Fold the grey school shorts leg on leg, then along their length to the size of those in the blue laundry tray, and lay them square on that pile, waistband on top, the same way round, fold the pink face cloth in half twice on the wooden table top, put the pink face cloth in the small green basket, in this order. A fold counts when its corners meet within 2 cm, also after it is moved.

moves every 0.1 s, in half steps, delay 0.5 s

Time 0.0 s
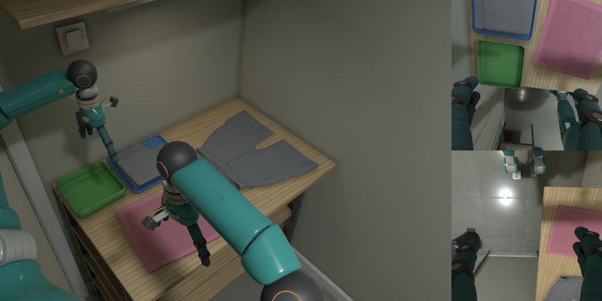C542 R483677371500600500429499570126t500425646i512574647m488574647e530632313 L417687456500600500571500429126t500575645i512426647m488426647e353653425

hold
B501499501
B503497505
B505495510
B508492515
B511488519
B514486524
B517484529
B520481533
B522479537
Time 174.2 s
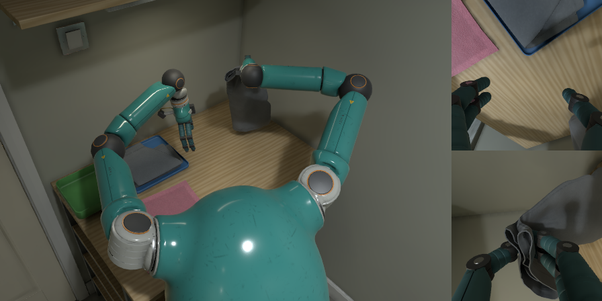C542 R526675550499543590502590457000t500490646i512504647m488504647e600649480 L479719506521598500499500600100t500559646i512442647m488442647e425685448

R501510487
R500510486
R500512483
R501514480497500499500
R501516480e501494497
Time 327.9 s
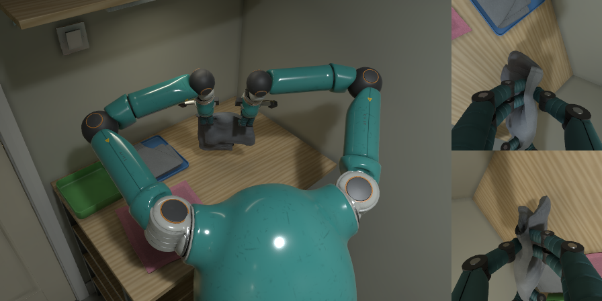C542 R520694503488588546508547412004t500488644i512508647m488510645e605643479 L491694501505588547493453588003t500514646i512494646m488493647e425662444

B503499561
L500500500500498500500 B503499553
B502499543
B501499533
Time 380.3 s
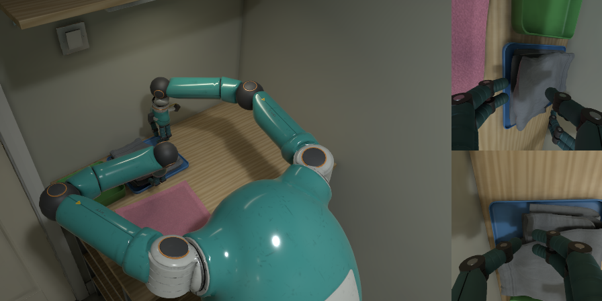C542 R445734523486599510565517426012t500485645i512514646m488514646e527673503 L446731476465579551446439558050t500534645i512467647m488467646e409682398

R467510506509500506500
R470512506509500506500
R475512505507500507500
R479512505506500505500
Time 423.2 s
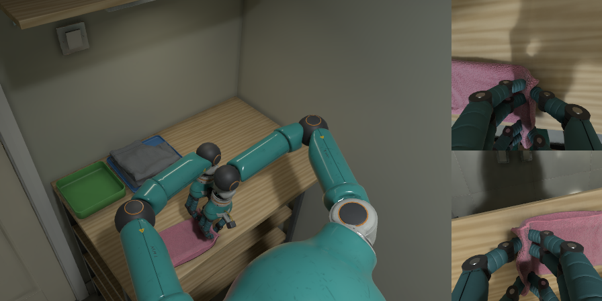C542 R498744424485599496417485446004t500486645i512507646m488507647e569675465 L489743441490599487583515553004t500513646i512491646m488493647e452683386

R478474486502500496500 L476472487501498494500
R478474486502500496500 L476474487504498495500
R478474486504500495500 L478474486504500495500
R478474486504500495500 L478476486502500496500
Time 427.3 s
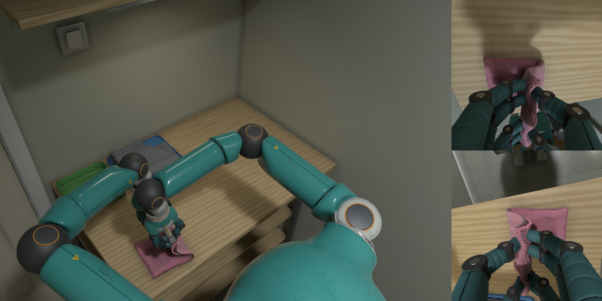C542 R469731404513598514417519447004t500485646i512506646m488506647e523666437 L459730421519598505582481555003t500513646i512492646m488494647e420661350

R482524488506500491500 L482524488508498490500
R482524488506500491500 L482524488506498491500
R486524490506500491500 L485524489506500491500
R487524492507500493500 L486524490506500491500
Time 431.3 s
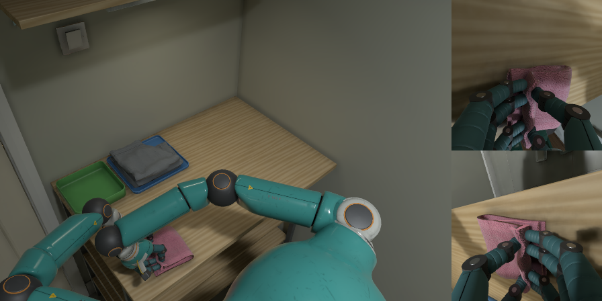C542 R460749398535589529424546453003t500485646i512506645m488506647e506680411 L451748415541589521573455551003t500513646i512493646m488494646e412675333

R521472512494500509500e525468543 L519472514494502509500
R522474514494500509500 L523472516494502509500
R523474516493500507500 L524474517494500509500e518472534
R526474516491500508500 L524474517494500509500
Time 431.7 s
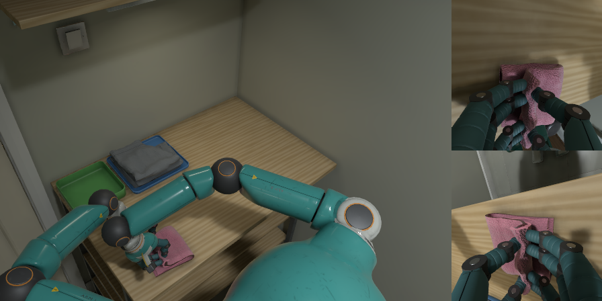C542 R462744400531591526422540452003t500485646i512506645m488506647e509676417 L453743417536592518575460552003t500513646i512493646m488494646e413671335

R527476518492500510500 L527474518494502509500
R530478518494500509500 L530478518492502510500
R527476518494500509500 L528478519492500510500
R529480517493500507500 L528480519494500509500
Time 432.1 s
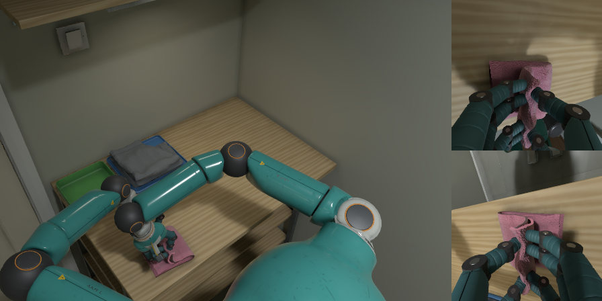C542 R467737403524595522420532450003t500485646i512506646m488506647e516669429 L458737420528595513579469554003t500513646i512492646m488494647e416665343

R529486517493500507500 L527484518496500508500
R527488518494500509500 L525486519494500509500
R524490517494498509500 L524490517494502509500
R523492516495498506500 L523492516496502508500
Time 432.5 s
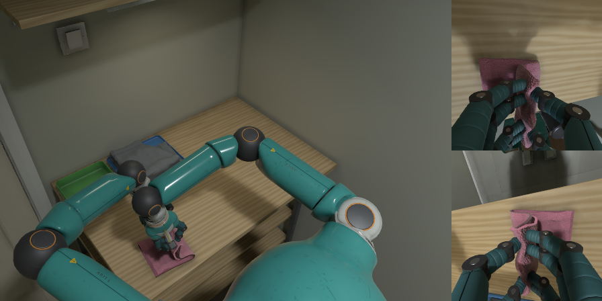C542 R473732407516597517418523448003t500486646i512506646m488506647e525665439 L464731424521597508581478554003t500513645i512492646m488494647e422661352

R521494512496500505500 L520494515497500507500
R518496509496500505500 L518496512498500504500
R511498505
hold
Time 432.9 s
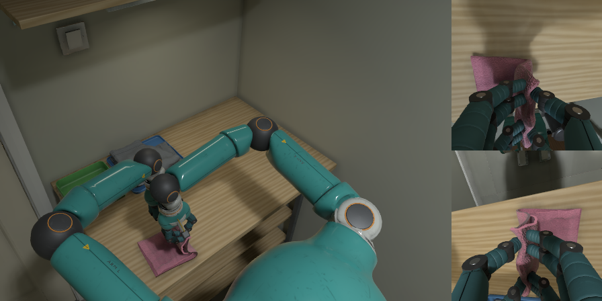C542 R479729411510599512417515447003t500486645i512506646m488506647e534663447 L470728428515599503583486555003t500512645i512492646m488494647e427658360

L498500501
hold
hold
hold
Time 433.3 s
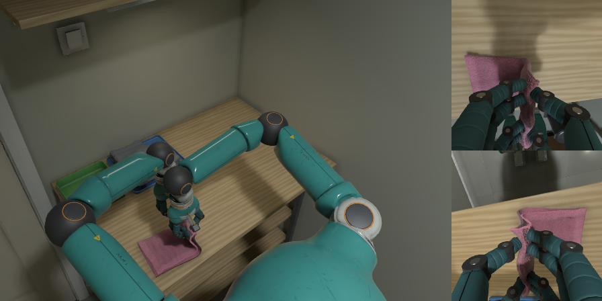C542 R483728413506599510416510446003t500486645i512507646m488506647e539663451 L473727430512599502583489555003t500512645i512492646m488494647e431657364

L500500500
hold
R495502496501500497500 L493502497
R488502494502500496500 L488504494502500499500
R483504490504502495500 L483506490504500495500
R482506488504502495500 L480506489504498492500
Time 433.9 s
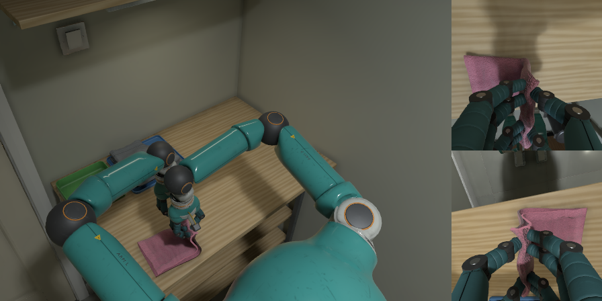C542 R483728413506599510416510446003t500486645i512507646m488506647e539663451 L473727430512599502583489555003t500512645i512492646m488494647e431657364

R481508486505500494500 L479508488503498493500
R480508485505500494500 L479508488504500495500
R477512484504500492500 L478512486505500494500e478504472
R477514484504500492500e467502470 L475516485506500491500
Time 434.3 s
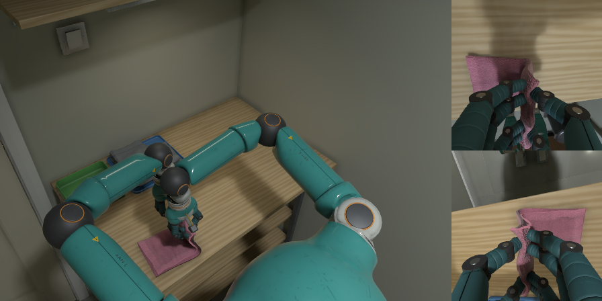C542 R480728412509599511417513447003t500486645i512507646m488506647e536664449 L471728429514599503583487554003t500512645i512492646m488494647e429658361

R477518484506500491500 L476518487506500491500
R477518484507500493500 L478520486506498491500
R478524486507502493500 L478524486506498491500
R478524486506502491500 L478524486506500491500
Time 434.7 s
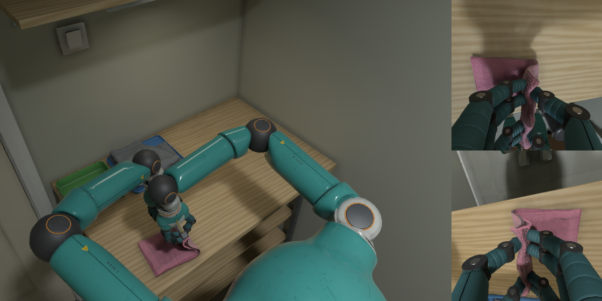C542 R476731409514598514417520447003t500486645i512506646m488506647e528665443 L467730426518598506582481554003t500512645i512492646m488494647e424659355

R480524485506500491500 L478524486506500491500
R481524486506500491500 L481524486506500491500
R482524488506500491500 L482524488506500491500
R483524490506500491500 L483524490504498492500
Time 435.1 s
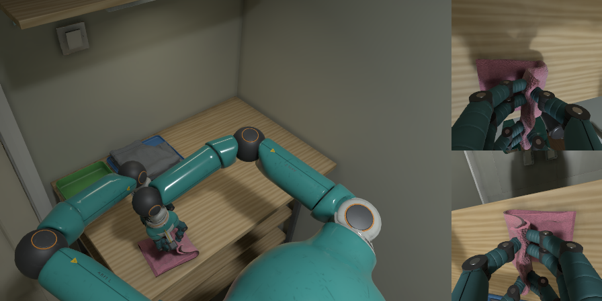C542 R472734406520596518418526449003t500486646i512506646m488506647e523666437 L462734423524596510580474554003t500513645i512492646m488494647e420662350

R483524490505500494500 L483524490504498492500
R486524490505500494500 L486524490504500492500
R487522492505500494500 L487522492505500494500
R488520494505500494500 L488520494505500494500
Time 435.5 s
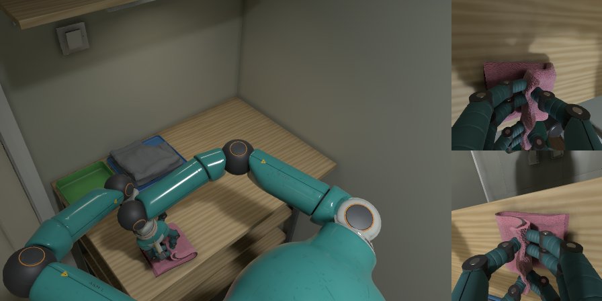C542 R467740403527593523421535451003t500486646i512506646m488506647e514671427 L458740420532594515578465552003t500513646i512492646m488494647e415668342

R491518494504500495500 L490518492504500495500
R493516493502500496500 L493516493504498495500
R495510496 L495510496
R499504498502500499500
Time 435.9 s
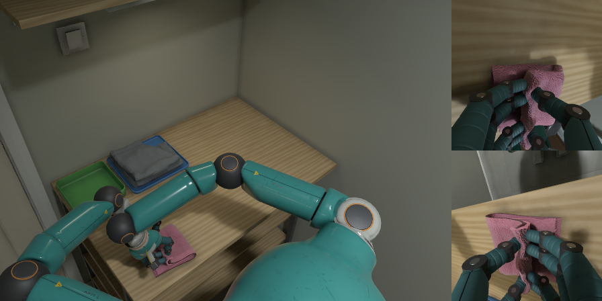C542 R464745401533591527423542452003t500485646i512506645m488506647e509676419 L454745418537591518575459552003t500513646i512492646m488494647e413672338

hold
hold
hold
Rt500510495i500496498m500494496 Lt500490496i500505498m500506497
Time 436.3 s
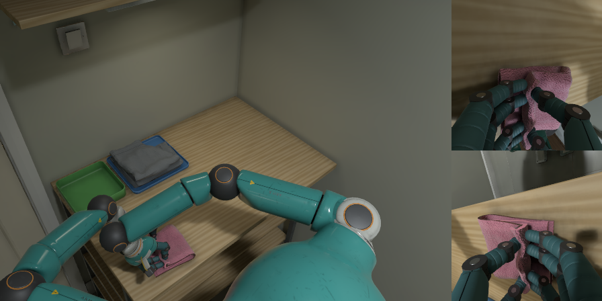C542 R462749399535589528424545453003t500485646i512506645m488506647e507679414 L453748417540589521573455551003t500513646i512493646m488494647e412675335

Rt500501498i500506500m500504499 Lt500499498i500496500m500495499
Rt500494500i500514501m500513500 Lt500507500i500488501m500487500
Rt500492500i500514501m500514500 Lt500509500i500487501m500486500
Rt500492500i500512501m500513500 Lt500510500i500488500m500487500
Rt500496500i500505500m500506500 Lt500505500i500495500m500494500
Rt500499500i500502500 Lt500501500
hold
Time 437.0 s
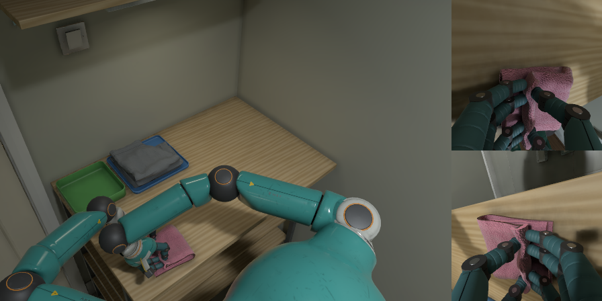C542 R462749399536589529424545453007t500485645i512509645m488509646e507679414 L453748417540589521573455551006t500514645i512490646m488491646e412675335

hold
R498498501 L500498500
hold
R500498500m500499500 L500496500
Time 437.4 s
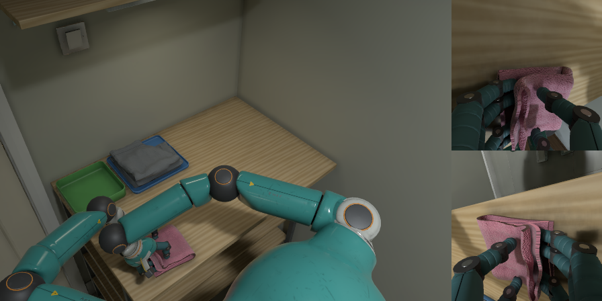C542 R462749399536589529424545453027t500477645i512521646m488522646e507679414 L453748417540589521573455551027t500523645i512479646m488479646e412675335

R500498500
R500496500 L500498500
hold
hold
hold
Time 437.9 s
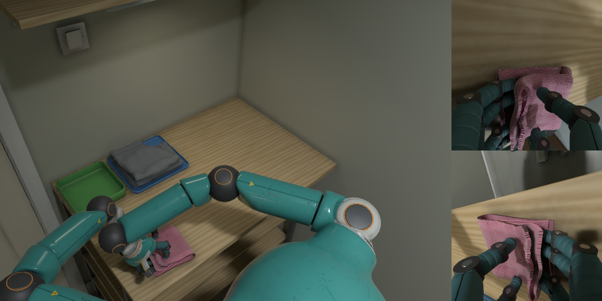C542 R462748400536589529424545453027t500477645i512521646m488521646e507679414 L453748417540589521573455551026t500522645i512479646m488479646e412675335

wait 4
R496500498499500503500 L496498498498502501500
R494498495498500504500 L492498496497502502500
R490496492496500505500 L491496494496500505500
R489498491495500506500 L490498492495500506500
R487498492496500508500 L487498492495500506500
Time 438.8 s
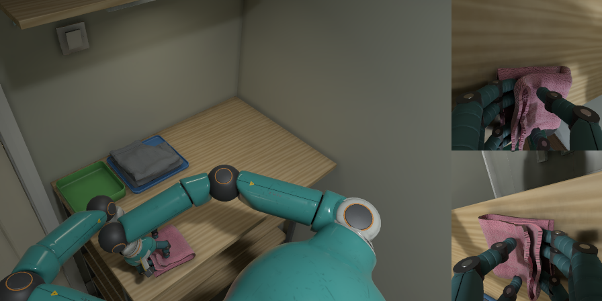C542 R462748400536589529424545454026t500477645i512521646m488521646e507679414 L453748417540589521573455551027t500522645i512479646m488479646e412675334

R486498490496500508500 L485498493496500508500e503484505
R485498489496498508500 L483498490494500509500
R483498490494498509500 L485498489494502509500
R483498490494500509500 L483496490494502509500
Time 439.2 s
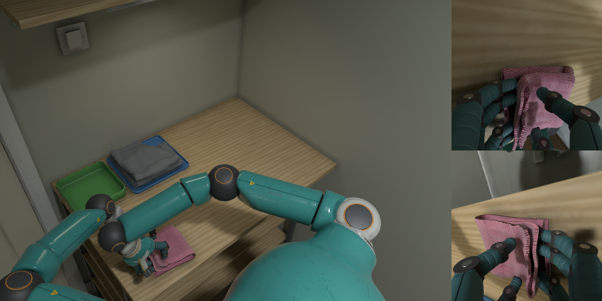C542 R460747398532591526422541452026t500477645i512521646m488521646e507679414 L451747416537591518575459552027t500522645i512479646m488479646e412674335

R484496491494500509500e501490502 L483496490493500507500
R485492489494500509500 L486492490493500507500
R486488490495500511500 L486488490494502509500
R490486492495498511500 L488486494494502509500
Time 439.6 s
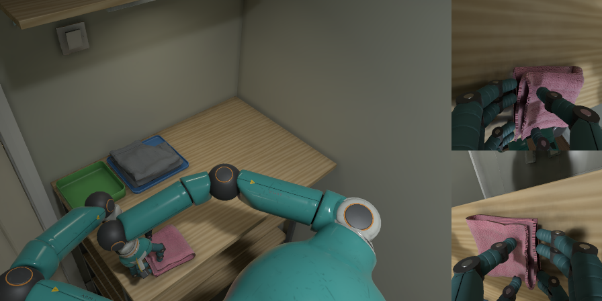C542 R456747396526594523420535450026t500477645i512521646m488521646e507678414 L447747414531594514578466553027t500522645i512479646m488479646e413671335

R492482496494498509500 L492484496494500509500
R496482498495500506500 L497482499496500508500
R500484500496500508500 L500482500495500506500
R501484502496500508500 L503484501495500506500
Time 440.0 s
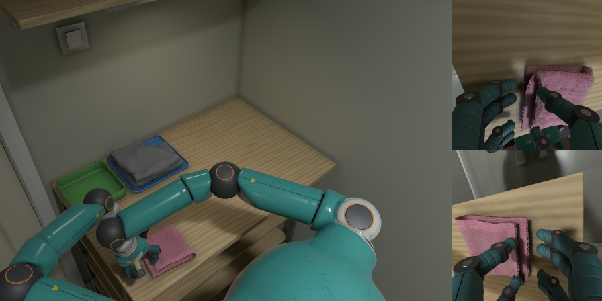C542 R453745393519596519418527449026t500477645i512521646m488521646e508676415 L444745411526596510580473554027t500522645i512479646m488479646e413668335

R502484503495500506500 L504484502495502506500
R504486502496500505500 L504486502495502506500
R504490502498500504500 L502488503
R501494502 L501494502499500503500
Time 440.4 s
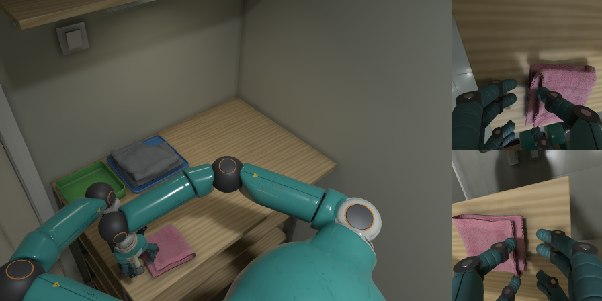C542 R452742393513598516417520448026t500477645i512521646m488521646e509674419 L442741410520598506581480555027t500522645i512479646m488479646e414666336

R500498500498500501500 L500498500
hold
hold
R504500502 L505500504
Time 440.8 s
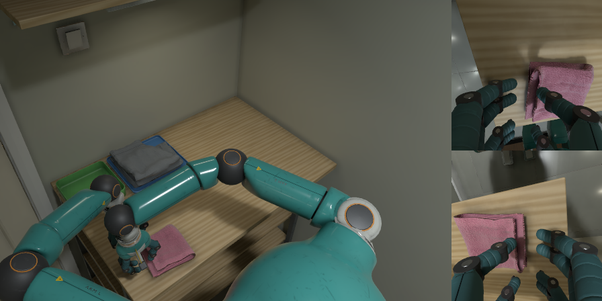C542 R452739393509599513416514447026t500477645i512521646m488521646e512672423 L443738411516599502583485554027t500522645i512479646m488479646e415663339

R511500505 L510500508498500501500
R515502507498500501500 L514498510
R516502509497498502500 L517498510499500503500
R518502509497498502500 L520500511499500503500
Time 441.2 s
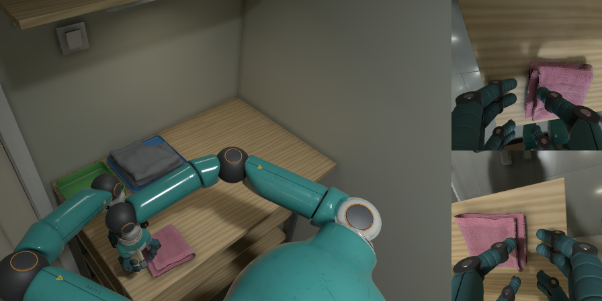C542 R452738393508599512416514447026t500477645i512521646m488521646e512672423 L443738411515599502583486554027t500522645i512479646m488479646e415663339

R520502508 L521502512498500504500
R521504510497500502500 L521504512
R521508510497500502500e517498525 L521506512499500503500
R521512510497500502500e520496525 L524510513501500504500
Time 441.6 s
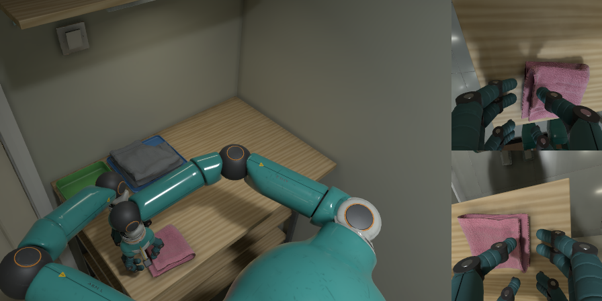C542 R455739394508599512416513447026t500477645i512521646m488521646e513672425 L445738412514599502583487555027t500522645i512479646m488479646e416663341

R521512510497500502500 L524514513499500506500
R518516509497500502500 L520518511
R515518507 L514520510499500503500
R509520503498500501500 L506520505499500503500
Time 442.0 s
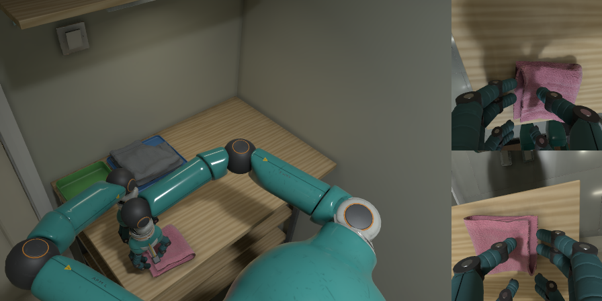C542 R460740397505599509416510446026t500477645i512521646m488521646e518671433 L450738415512599501583490555027t500522645i512479646m488479646e418663346

R503520501498500504500 L503522501498500504500e506502513
R499520498 L499522498
R499518498498500501500 L494518499499500503500
R496516498498500501500 L493516497
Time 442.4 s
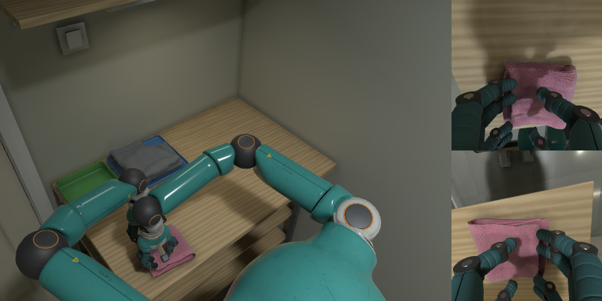C542 R464743398504600507416507446026t500477645i512521646m488521646e521672437 L455742418508600500583493555027t500522645i512479646m488479646e420664351

R496514498 L495514496
R499508498498500501500 L496506498498500501500
R499502498
hold
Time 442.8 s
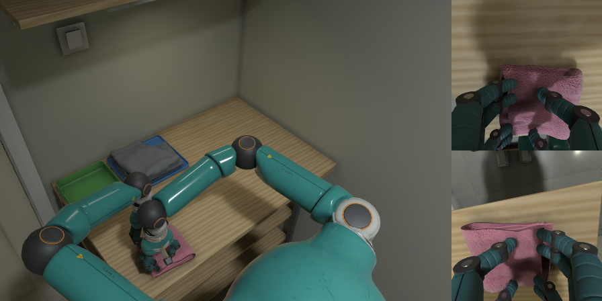C542 R464747398502600506416505446026t500477645i512521646m488521646e522675438 L454746418506600499584495555027t500522645i512479646m488479646e421665353

Ri500500501m500501501
L500502500m500501501
R500502500t500501501
R500504500 L500504500
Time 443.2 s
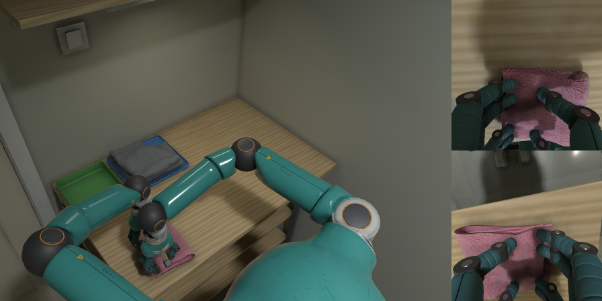C542 R463749398501600505416504446026t500477645i512521646m488520646e522677439 L453748418505600498584497555026t500522645i512479646m488479646e421666354

Rt500501500i500501500 L500506500
R500504500
R500504500m500502500
R500504500 L500504500i500500501
R500504500
R500506500 L500504500m500500499
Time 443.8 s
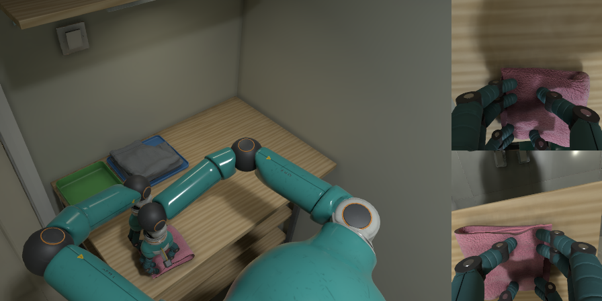C542 R463749398501600505416504446025t500478646i512520647m488520647e522677439 L453749418505600498584497555026t500522645i512479646m488479647e421666354

L500504500
L500506500
Ri500502501
hold
Li500499500
hold
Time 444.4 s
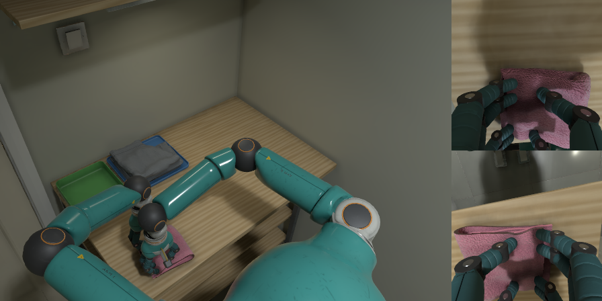C542 R463750398501600505416503446025t500478646i512520646m488521646e522677439 L453749418505600498584497555026t500522645i512479647m488479647e421666354

Ri500502500m500502501 Lm500500501
hold
L500502500t500505500i500494500m500495501
R500498500t500499500i500503501m500503501 L500496500t500515500i500484500m500485500
R500490500 L500490500500500500500t500526499i500473499m500473499
R501482502498498501500 L499484498501500502500t500527498i500471498m500471498
R501478502 L500480500t500518499i500476498m500476498
R506474501i500499500m500499500 L504476502498500501500t500503500i500491499m500493499
R509474503498500501500 L505476504498500501500t500496501i500502501m500502501
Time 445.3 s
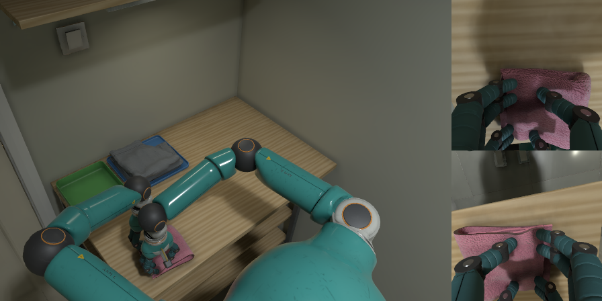C542 R463750398501600505416503446025t500478646i512521646m488521647e522677439 L454749418505600498584497555029t500524645i512478646m488478647e421666354

R513476505m500498499 L508476504499500503500t500489501i500511502m500511501
R515478504 L512476504t500496501i500506502m500505501
R516480506498500501500 L515480504t500500501
R517484507 L513484505498500501500t500496500i500504500m500504500
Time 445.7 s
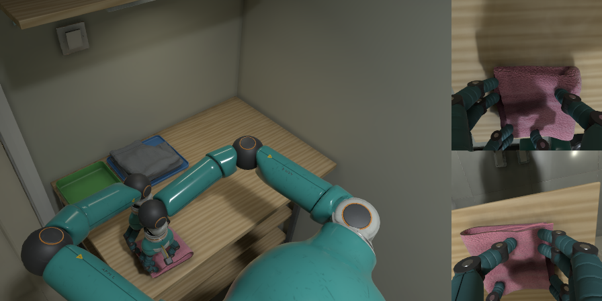C542 R464745398500600504417503445028t500477646i512523647m488523647e523675440 L454745417504600499584497555086t500551644i512448645m488448645e421664353

R516488506 L512486506t500501500i500503500m500502500
R513490505 L511488505m500503500
R507494503 Lt500502500m500500501
R503498501499500503500 Lm500500501
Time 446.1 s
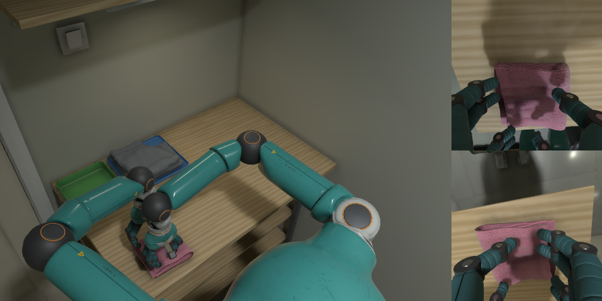C542 R467740399499600504417501445027t500477646i512522647m488521646e526672443 L456740418503600498584499555071t500543646i512455647m488455646e423662354

Lm500499500
R500500500500500500500
Rt500504500i500495499m500496500 L500500500
R494504499t500505500i500494499
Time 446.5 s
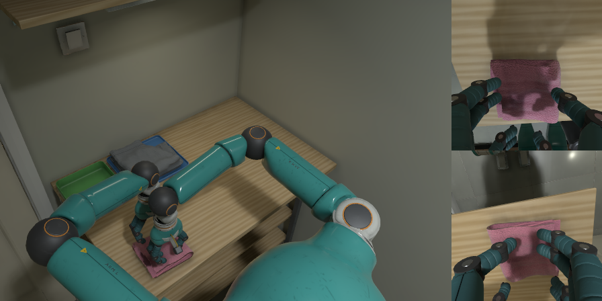C542 R470738400499600503417501445027t500477646i512522647m488521646e529671445 L458737419502600497584500555069t500544646i512457647m488457646e424660356

R491510497t500505500i500494500m500496500
R487514495499498498500t500505500i500495500m500495500 Lm500501500
R485516496499496498500t500503499i500498500m500498500
R485518496t500502500i500498500m500498500e486506487
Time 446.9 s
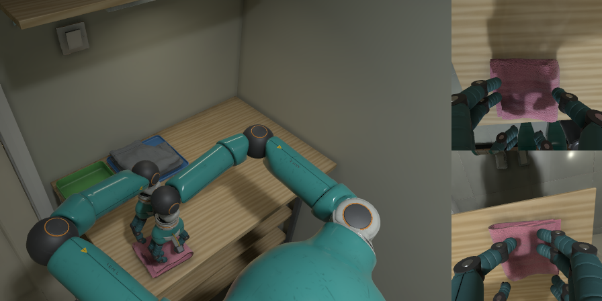C542 R470737400498600503417500445027t500477646i512522647m488521646e529671445 L458737419502600497584500555070t500544646i512457647m488457647e424660356

R485520496500496500500t500504499i500497499m500498499
R488522496500496500500t500499500i500499500m500501500
R489524495t500499500m500499500
R492522498500498500500t500499501
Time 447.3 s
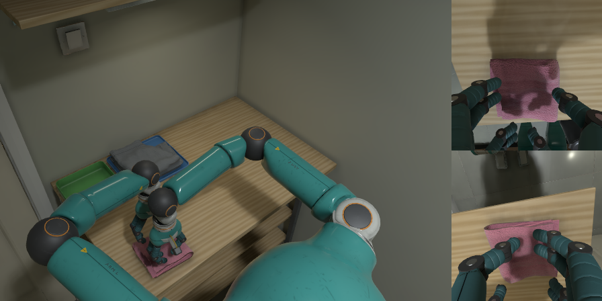C542 R468739400499600503417500444016t500483645i512516647m488517646e528672444 L458737419502600497584500555070t500544646i512457647m488457647e424660356

R494520499499496498500
R499518498
R502516499500498500500
R501510502
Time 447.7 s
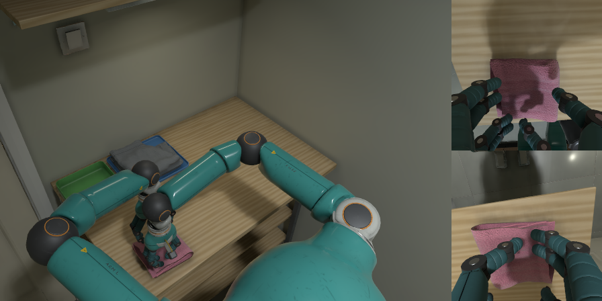C542 R465744398499600502419501442011t500485645i512513646m488515646e524675441 L458737419502600497584500555070t500544646i512457647m488457647e424660356

R500504500
hold
hold
Ri500501500
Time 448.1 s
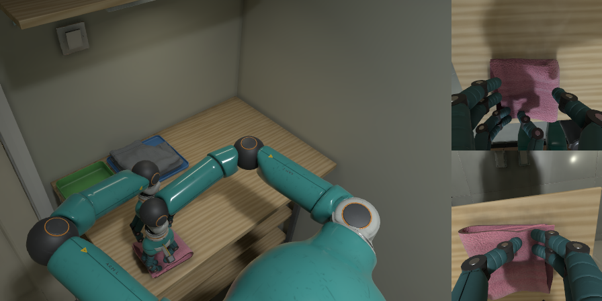C542 R464748398500600502420501440012t500485646i512514646m488514646e524678441 L458737419502600497584500555070t500544646i512457647m488457647e424660356

R500506500
R500510500m500500501
R500512500
R500510500t500499499
R500510500
R501512502i500502501
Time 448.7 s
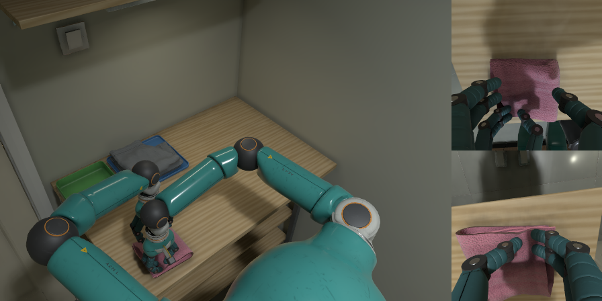C542 R464749398500600502420501440011t500485646i512514646m488514646e524678440 L458737419502600497584500555070t500544646i512457647m488457647e424660356

R501512502
R501514502t500499500m500500501
Rt500502500i500499500m500497499
R501514502499500498500t500506498i500496499m500494498
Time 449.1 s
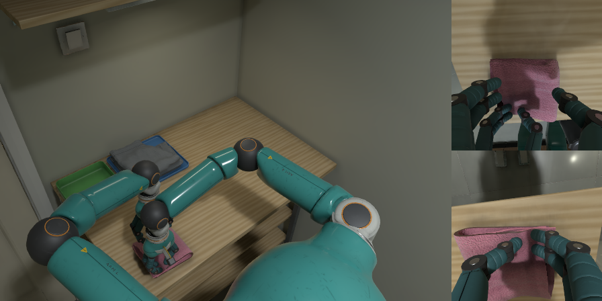C542 R464750398499600502420501440011t500485645i512513646m488513647e524679440 L458737419502600497584500555070t500544646i512457647m488457647e424660356

Rt500509497i500494498m500492497
Rm500494498
R503514501
Rt500502500i500498500m500498500
R504514502t500501500i500499500m500499500
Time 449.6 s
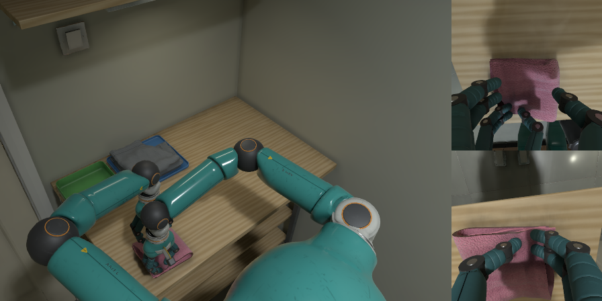C542 R464751398499600502420500440009t500486644i512512645m488511646e524679441 L458737419502600497584500555070t500544646i512457647m488457647e424660356

Rt500500501
R503516501t500499501i500500501m500500501
Rt500498501i500501501
Rm500501501
Rt500497501m500502501
Ri500502501
